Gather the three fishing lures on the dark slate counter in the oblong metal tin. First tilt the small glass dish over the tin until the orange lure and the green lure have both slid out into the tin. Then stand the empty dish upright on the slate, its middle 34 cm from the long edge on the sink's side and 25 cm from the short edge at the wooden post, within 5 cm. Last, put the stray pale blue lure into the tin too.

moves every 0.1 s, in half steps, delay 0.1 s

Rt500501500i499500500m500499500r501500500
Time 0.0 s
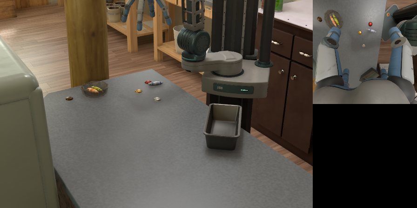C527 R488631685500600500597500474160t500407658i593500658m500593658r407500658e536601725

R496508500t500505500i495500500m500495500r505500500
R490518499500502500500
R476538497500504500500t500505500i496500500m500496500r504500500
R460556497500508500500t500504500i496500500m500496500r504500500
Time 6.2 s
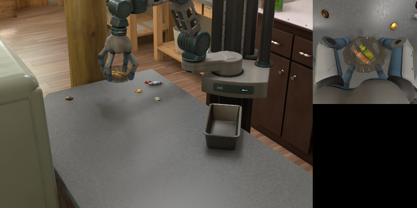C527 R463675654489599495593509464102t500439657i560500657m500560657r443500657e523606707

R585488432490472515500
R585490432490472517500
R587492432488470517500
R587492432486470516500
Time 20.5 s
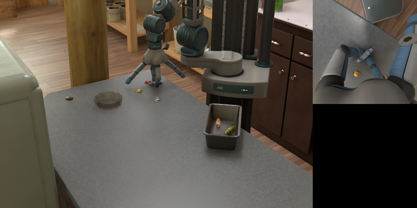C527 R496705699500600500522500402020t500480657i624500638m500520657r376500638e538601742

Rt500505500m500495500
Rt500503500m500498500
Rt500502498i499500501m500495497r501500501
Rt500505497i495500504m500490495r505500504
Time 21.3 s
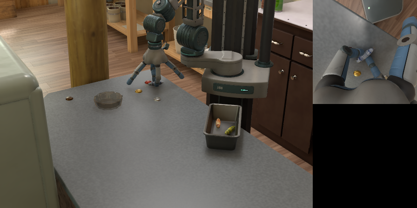C527 R496704699500600500522500402012t500484657i617500644m500516657r383500644e538601743

Ri493500505r507500505
Ri493500505r507500505
Ri493500505r507500505
Ri493500504r507500504
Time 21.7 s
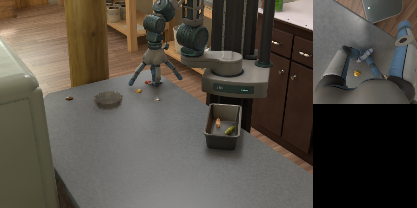C527 R496704699500600500522500402012t500485657i610500649m500516657r390500649e538601743

Ri493500504r507500504
Ri492500504r508500504
Ri493500504r507500504
hold
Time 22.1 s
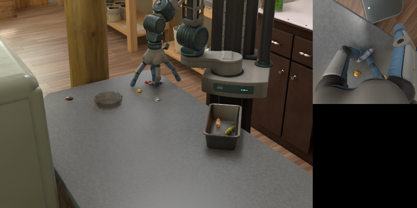C527 R496704699500600500522500402012t500485657i602500654m500516657r398500654e538601743

R500496500
R502484498
R505466493
R511442475
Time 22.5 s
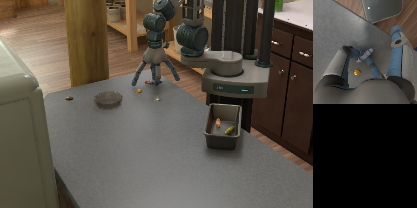C527 R496701698500600500522500403012t500485657i598500656m500516657r402500656e540601744

R521430456
R532434433
R540444418500500500500
R545456407500502500500
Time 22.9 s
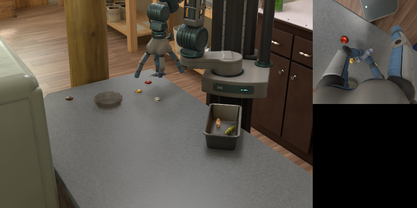C527 R501689688500600500522500402012t500485657i598500656m500516657r402500656e542602744

R548468403
R548478401500502500500
R548482401
R548486401498502502500
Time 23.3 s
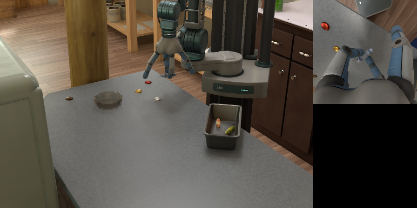C527 R512682665499600500520501402012t500485657i598500656m500516657r402500656e540601730

R548488401
R548492399
R548494399498502500500
R548498399496502502500
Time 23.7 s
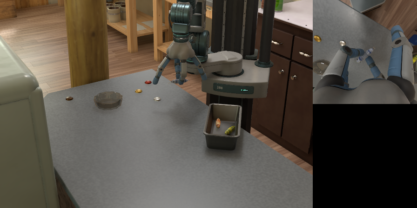C527 R523680644499600500519500402012t500485657i598500656m500516657r402500656e540602713

R550498401
R550500401496502502500
R548502401
R548504401496502500500
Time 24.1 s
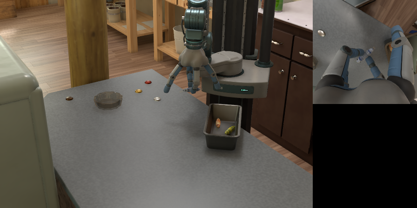C527 R532679625498600498518499402012t500485657i598500656m500516657r402500656e542603699

R548504399
R548506401496502502500
R548508401e525534412
R548508401
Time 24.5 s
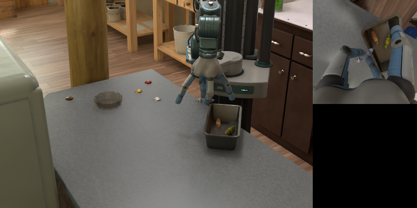C527 R542681604497600497516497401012t500485657i598500656m500516657r402500656e547608680

R546510405496500500500
R540514416
R532514435
R519514456
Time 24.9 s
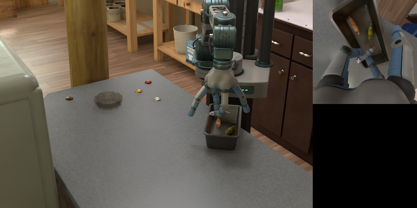C527 R551683585498600496516496401012t500485657i598500656m500516657r402500656e553616662

R513512475
R505506491
hold
hold
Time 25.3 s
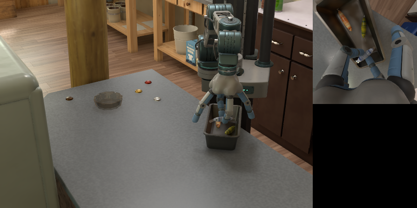C527 R554685580498600495516496401012t500485657i598500656m500516657r402500656e556620655

hold
R500506500
R498516502
R498530502
R498540502
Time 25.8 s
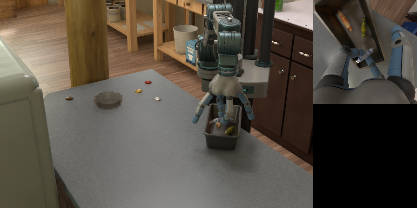C527 R554687580497600495516496401012t500485657i598500656m500516657r402500656e556620656

R500546502
R500544500
R500538500
R500532500
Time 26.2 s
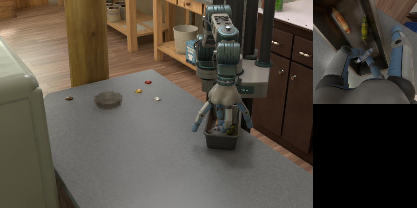C527 R553696581497600495516496401012t500485657i598500656m500516657r402500656e555622655

R500522500
R500512500
hold
hold
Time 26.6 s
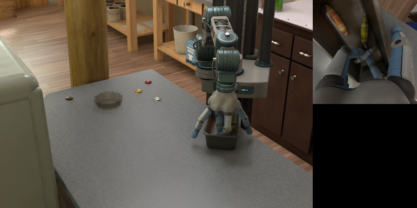C527 R553701581497600495516496401012t500485657i598500656m500516657r402500656e555623655

R500500500
hold
Rt500505498m500491496
Rt500502499m500497498
Rt500499500m500501500
Rt500497500m500503500
Rt500495500m500505500
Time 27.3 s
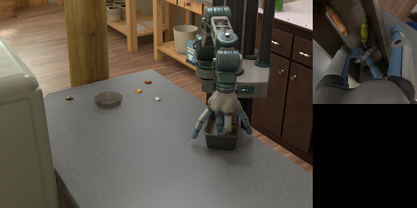C527 R553701581498600495516495401014t500484657i598500656m500517657r402500656e555623655

Rt500490500i513500493m500509500r487500493
Rt500492500i518500489r481500488
Ri519500488r481500487
Ri515500489r485500488
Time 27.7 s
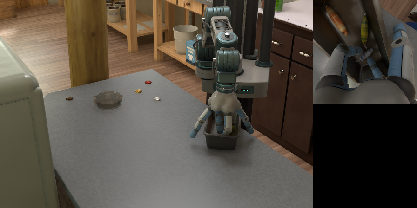C527 R553701581498600495516495401030t500475657i607500651m500524657r393500651e555623655

Ri510500491r490500492
R500498500i507500494r494500496
R500486502r497500498
R500468502r498500499
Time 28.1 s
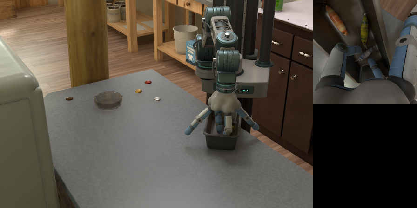C527 R553700581498600495516496401034t500474657i622500640m500526657r377500639e555622655

R503442510
R505422523i501500499
R507414545500502500500
R510420568
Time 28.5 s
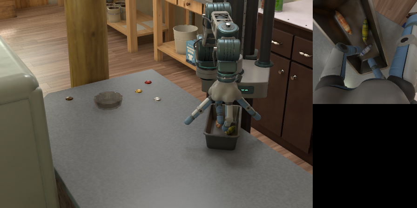C527 R554690583498600495516495401034t500474657i623500639m500526657r376500638e555619658

R514436586
R517452597
R515468590e486468585
R513480578
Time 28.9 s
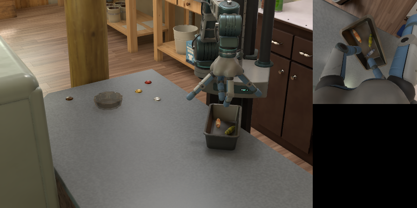C527 R557675602497600494516494401034t500474657i624500638m500526657r376500638e553607680

R508488555
R506494535
R502498516
hold
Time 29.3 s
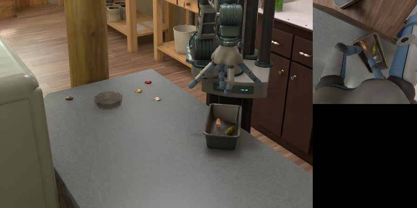C527 R559672612497600494515495401034t500474657i624500638m500526657r376500638e552604687

R500500500
hold
hold
hold
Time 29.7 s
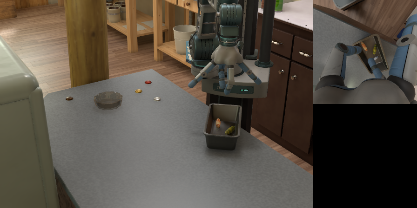C527 R559672613498600495515495401034t500474657i624500638m500526657r376500638e552604688

hold
hold
hold
hold
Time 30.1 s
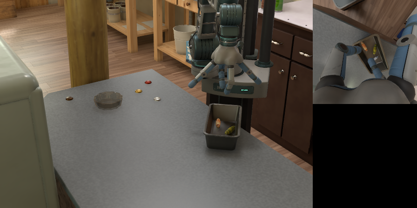C527 R559672613498600495515495401034t500474657i624500638m500526657r376500638e552604688

hold
hold
hold
hold
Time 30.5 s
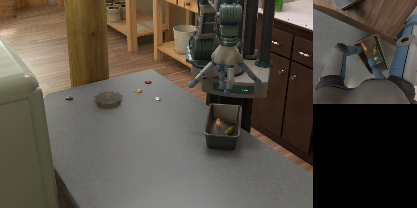C527 R559672613498600495515495401034t500474657i624500638m500526657r376500638e552604688

done
